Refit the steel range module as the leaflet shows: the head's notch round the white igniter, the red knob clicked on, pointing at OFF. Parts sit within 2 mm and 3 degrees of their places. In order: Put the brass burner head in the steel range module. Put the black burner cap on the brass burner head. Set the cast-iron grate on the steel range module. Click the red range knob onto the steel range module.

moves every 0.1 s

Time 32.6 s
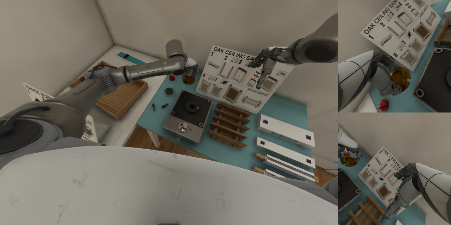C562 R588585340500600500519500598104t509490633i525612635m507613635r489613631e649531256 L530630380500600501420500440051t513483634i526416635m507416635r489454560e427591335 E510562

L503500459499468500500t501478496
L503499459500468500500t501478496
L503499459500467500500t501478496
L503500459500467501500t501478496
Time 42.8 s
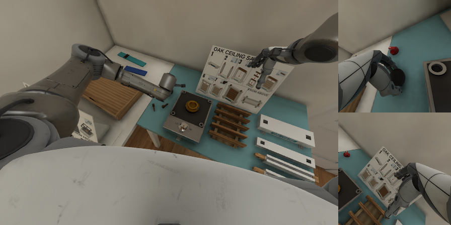C562 R588585340500600500519500598104t509490633i525612635m507613635r489613631e649531256 L499660380500600500508500400052t513484634i526416635m507416635r489456565e421571343 E510562

Lt501485498r500499497
L499494499t501485498r500499497
L499486499t501485498
L500476498t501485498r500499498
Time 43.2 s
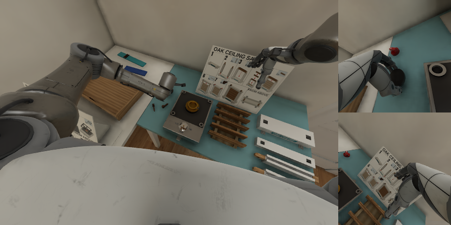C562 R588585340500600500519500598104t509490633i525612635m507613635r489613631e648531256 L499657380500600500508500400052t513485634i525416635m507416636r489455561e420570343 E510562

L502468496t501485498e498481505
L508466489t501485498r500499499e503480506
L518468478t501484498i499508499e512487506
L526475469t501484498e520494506
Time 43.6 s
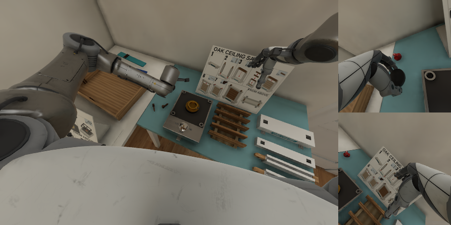C562 R588585340500600500519500598104t509490633i525612635m507613635r489613631e649531256 L503644375500600500508500400052t513485634i525417635m507416636r489453560e421563345 E510562

L530484463t501485498e527501505
L531488462t501485498e532504504
L532489462t501484498e535505503
L532489462t501484498e537505502
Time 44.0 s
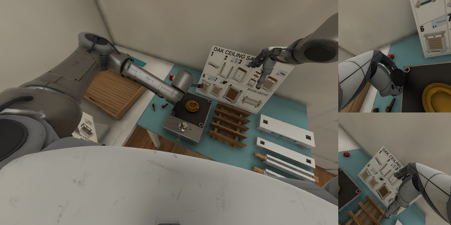C562 R588585340500600500519500598104t509490633i525612635m507613635r489613631e648531256 L517638359500600500508500400052t513485634i525417635m507416636r489453560e433564347 E510562

L531489461t501484498e537504501
L530490463t501484498
L528491465t501484498
L522496473t501484498
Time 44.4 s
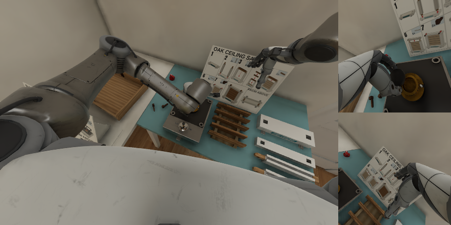C562 R588585340500600500519500598104t509490633i525612635m507613635r489613631e648531256 L530634344500600500508500400052t513485634i525417635m507416636r489453560e449567346 E510562

L512505484t501484498
L504508492t500484498
L500504497t500484498
L499500499t500484498
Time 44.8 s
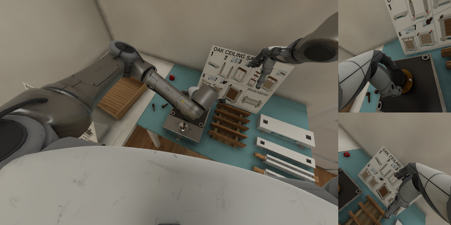C562 R588585340500600500519500598104t509490633i525612635m507613635r489613631e648531256 L533636339500600500508500400052t513485634i525417635m507416636r489453560e454570345 E510562

Lt500484498
Lt500484498
Lt500484498
Lt500484498
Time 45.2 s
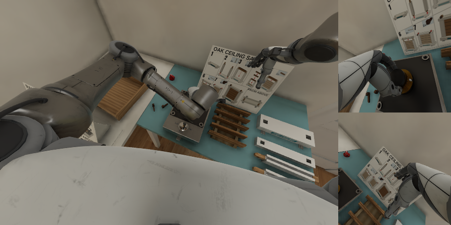C562 R588585340500600500519500598104t509490633i525612635m507613635r489613631e648531256 L533636339500600500508500400052t513485634i525417635m507416636r489453560e454570345 E510562

L499502500t500484498
L499507501t500484498e502502499
L499509501t500484498e502502499
L499508500t500484498e501503499
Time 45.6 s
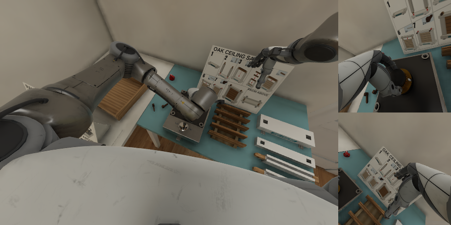C562 R588585340500600500519500598104t509490633i525612635m507613635r489613631e648531256 L534640340500600500508500400052t513485634i525417635m507416636r489453560e454571345 E510562

L499505499t500484498
L499502499t500484498
Lt500485498
L499500499t500485498
Lt500484498
Lt500484498
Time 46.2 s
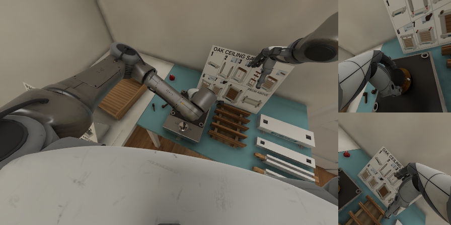C562 R588585340500600500519500598104t509490633i525612635m507613635r489613631e648531256 L534640340500600500508500400053t513486634i526416635m507416635r489453560e454571344 E510562

Lt500485498
Lt500492499i500504499m500504499
Lt500501500i500501500m500501500
Li500499500m500499500
hold
Lt500501500i500499500m500499500
L499500499i500499500m500499500
Lt499504500i500494500m500495500r500500501
Lt499506500i500492500m500491500r500502505
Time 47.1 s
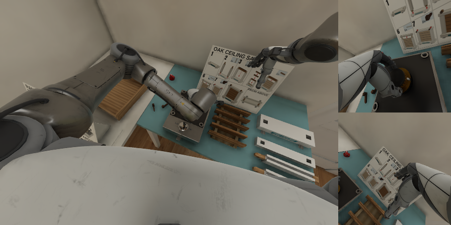C562 R588585340500600500519500598104t509490633i525612635m507613635r489613631e648531256 L534641340500600500508500400059t512488634i526413635m507413636r489453560e454571344 E510562

Lt499504500m500493500r500503507
Lr500503507
Lr500501506
hold
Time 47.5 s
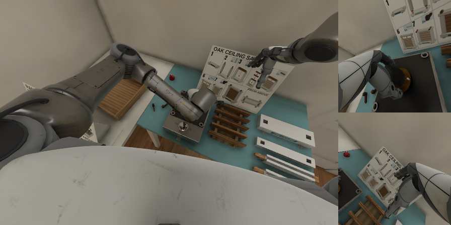C562 R588585340500600500519500598104t509490633i525612635m507613635r489613631e648531256 L534641340500600500508500400070t512493634i526407635m507406636r489457569e454571344 E510562

Lt500499500
Lr500500501
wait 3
Rr500491501
Rr499460495
Ri501500500r500435467
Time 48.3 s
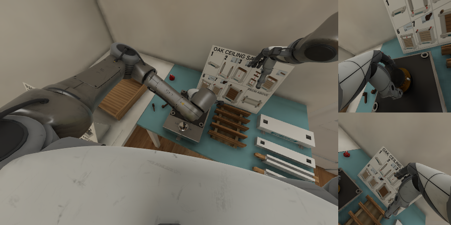C562 R588585340500600500519500598104t509490633i525612635m507613635r488596632e648531256 L534641340500600500508500400069t512492634i526407635m507406636r489457571e454571344 E510562

Rr500447446
Rr502476453
Rr501496477
Rr501499493
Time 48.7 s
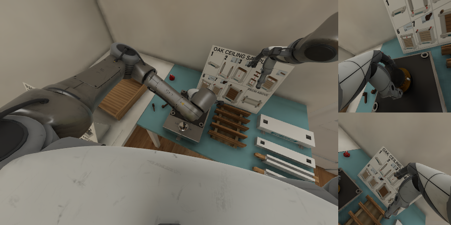C562 R588585340500600500519500598104t509490633i526612635m507613635r489543576e648531256 L534641340500600500508500400069t512492634i526407635m507406636r489457571e454571344 E510562

Rr500500495
R494498498500498500500t501505501i500496501m500497500 L499493499
R485497497500496500500t501509501i500493501m500493500r500501498 L499482499
R476496496500493500500t502511500i500490500m500490500 L494473504
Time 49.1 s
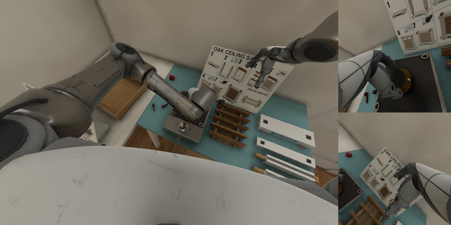C562 R585585340500600500516500599097t510495634i526608636m506609635r489543571e648531258 L534637340500600500508500400069t512492634i526407635m507406636r489457571e454570345 E510562

R470495495500491500500t502510500i500490499m500489500 L485467512e483477508
R470494495500492500500t502509500i500491499m500490500 L477465519500501500500e474471509
R475495496500494500500t502509500i500491500m500490500 L472465525500502500500e465470508
R484497497500496500500t502510500i500490500m500490500 L469466527500502500500e461472505
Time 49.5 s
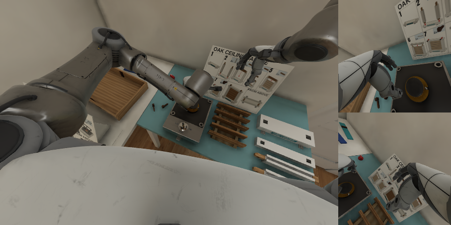C562 R574583338500600500505500600071t512508634i526594635m506595635r489544571e646532265 L525623348500600500506500400069t512492634i526407635m507406636r489457571e443559348 E510562

Rt502511500i500490500m500489500 L469466528500502500500e461472502
R498499498500499500500t502510500i500490500m500489500 L468467528500502500500e459472499
Rt502509500i500490500m500489500 L468468528500502500500e461471497
Rt501509500i500489500m500489500 L468468528500502500500
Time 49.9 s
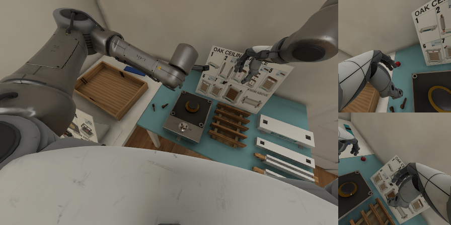C562 R573583338500600500502500600044t514521634i526581635m506581635r489544571e646532265 L512609361500600500503500400069t512492634i526407635m507406636r489457571e425546349 E510562

Rt501508500i500495500m500495500 L468467528500502500500
Rt500502500i500495500m500495500 L468466528500502500500
Rt500503500 L468467528500502500500
Rt500507498i499495499m500495498r500500499 L469468527
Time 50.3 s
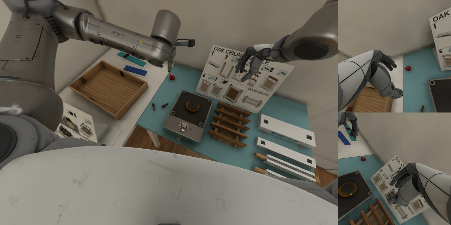C562 R573582338500600500502500600030t515527634i526573635m506573635r489544571e646532265 L499594374500600500500500400069t512492634i526407635m507406636r489457571e409535344 E510562

Rt500499500i500499500m500499500r500499500 L470470526500501500500e473478487
Rt500502500i500499500m500499500r500499500 L475474522501502500500
Rt500510498i500495499m500495499r500500498 L481480516
Rt499500500i500501500m501500500r500501500 L488488510
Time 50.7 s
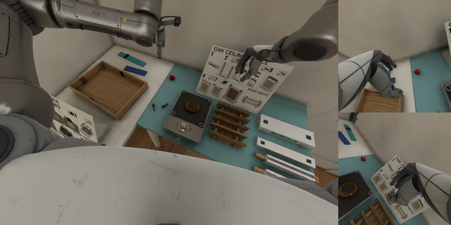C562 R573583338500600500502500600021t516532633i525570635m506570635r489543571e646532265 L488584384500600500497500400069t512492634i526407635m507406636r489457571e399528339 E510562

Rm500503501 L495494504500500500500
Rm500504501
hold
hold
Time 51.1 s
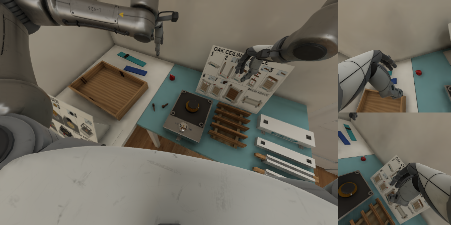C562 R573583338500600500502500600027t515529634i525572635m507573635r489544571e646532265 L487582385500600500497500400069t512492634i526407635m507406636r489457571e398527338 E510562

hold
hold
R499499499 L500500498
hold
R499499499
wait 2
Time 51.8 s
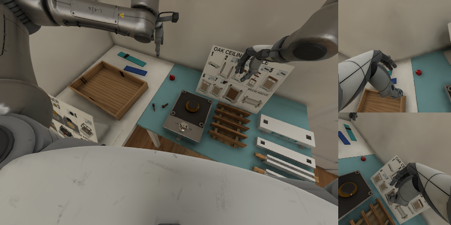C562 R573583338500600500502500600027t515529634i525572635m507573635r489544571e646532265 L487583385500600500497500400069t512492634i526407635m507406636r489457571e398527339 E510562

B499500502
R499499499 B498501508
B495502516
B492504524
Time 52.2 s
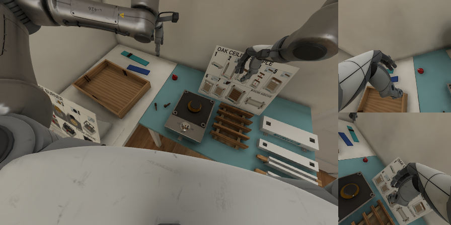C562 R572583338500600500502500600027t515529634i525572635m507573635r489544571e646532264 L487583384500600500497500400069t512492634i526407635m507406636r489457571e399527339 E510562

B490505532
B488505540
B485506548
B483507555
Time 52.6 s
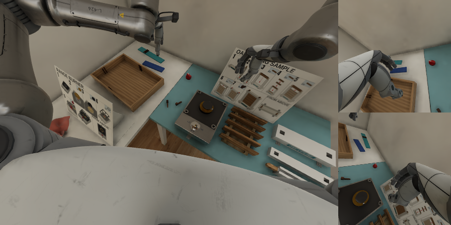C562 R572583338500600500502500600027t515529634i525572635m507573635r489544571e647532263 L487583384500600500497500400069t512492634i526407635m507406636r489457571e401527341 E510562

B482508561
B480508566
B478509570
B477509574
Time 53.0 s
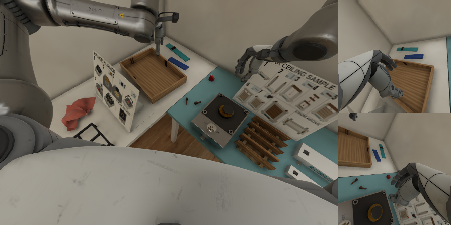C562 R572583338500600500502500600027t515529634i525572635m507573635r489544571e648532262 L487583384500600500497500400069t512492634i526407635m507406636r489457571e402527342 E510562

B476509578
B475510580
B475510581
B475510582
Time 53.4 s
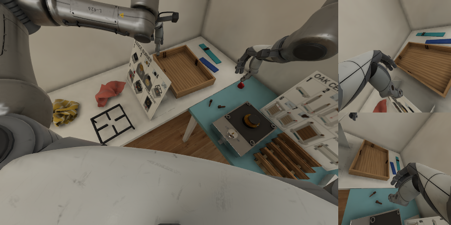C562 R573582338500600500502500600027t515529634i525572635m507573635r489544571e648532262 L487583384500600500497500400069t512492634i526407635m507406636r489457571e403527342 E510562

B475510582
B475510580
B476509577
B477509575
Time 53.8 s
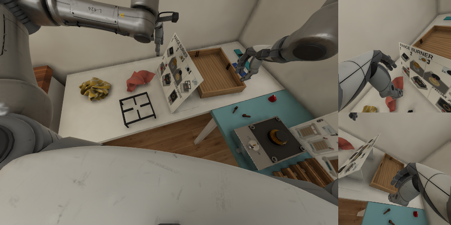C562 R573582338500600500502500600027t515529634i525572635m507573635r489544571e648532262 L487583385501600500497500400069t512492634i526407635m507406636r489457571e403527342 E510562

B478509571
B479509566
B481508561
B483507555
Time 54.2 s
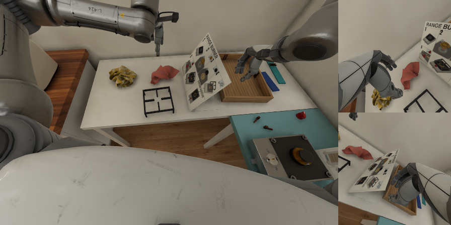C562 R573582338500600500502500600027t515529634i525572635m507573635r489544571e648532263 L487583385501600500497500400069t512492634i526407635m507406636r489457571e402527341 E510562

B485506548
B488505540
B490504532
B492503525
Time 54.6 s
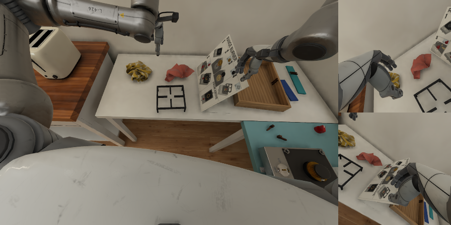C562 R573582338500600500502500600027t515529634i525572635m507573635r489544571e647532265 L487583385501600500497500400069t512492634i526407635m507406636r489457571e400527340 E510562

B495502517
B498501508
hold
hold
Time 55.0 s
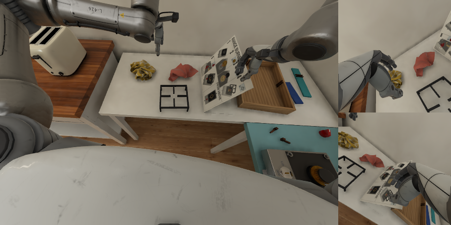C562 R573583338500600500502500600027t515529634i525572635m507573635r489544571e646532266 L487583385500600500497500400069t512492634i526407635m507406636r489457571e398527339 E510562

hold
hold
hold
hold
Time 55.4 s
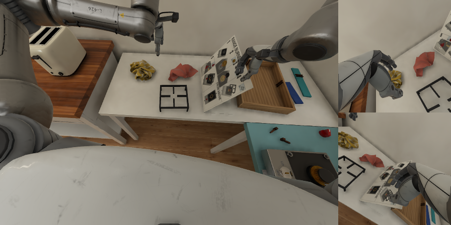C562 R572582338500600500502500600027t515529634i525572635m507573635r489544571e646532265 L487582385500600500497500400069t512492634i526407635m507406636r489457571e398527339 E510562

hold
R492508499 L500508499i500501500m500501500
R483517499 L501518498t501496500i500505500m500504500
R474525500 L501527499t501493500i500508500m500508500
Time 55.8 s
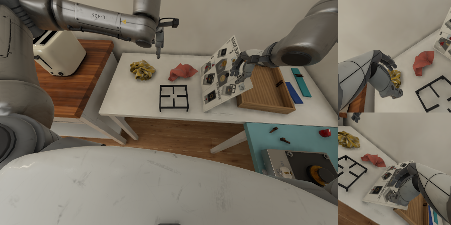C562 R568588338500600500502500600027t515529634i525572635m507573635r489544571e644535269 L488588385500600500497500400064t512490634i526410635m507409636r489457571e398530339 E510562

R468531500 L500531499t502490500i500510500m500510500
R465535500 L501535499t502490500i500510500m500511500
R464536499 L501536498500499500500t502490500i500511500m500510499e505522504
R464536498 L502538497t502491500i500505500e507523504
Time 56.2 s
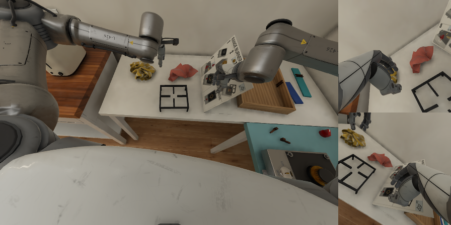C562 R553604338500600500502500600027t515529634i525572635m507573635r489544571e637547284 L489604384500600499498499400038t514477634i526423635m507422635r489457571e400539340 E510562

R465536499500499500500 L502539498t501496500i500505500m500505500
R465536499 L502540498t500498500i500503500m500504500
R464536499 L502539498i499500500m500500501e506526501
R464537499 L502538498t500496499i500502499m500501499e508525501
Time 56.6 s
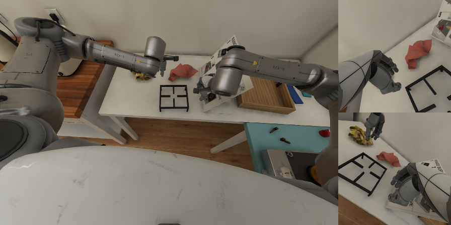C562 R537620339500600499501501600027t515529634i525572635m507573635r489544571e625561296 L490621384500600499498499400032t515474634i525426635m507426636r489457571e403550341 E510562

R465536499 L501536498t500499500i500501500m500501500e507524500
R468535499 L502533498i500499500m500501500e508522500
R471532499501499500500 L501529498501499500500t500496500i500501500m500503500r500500499
R480526499 L502523498t500500501i500501500m500501500r500500501
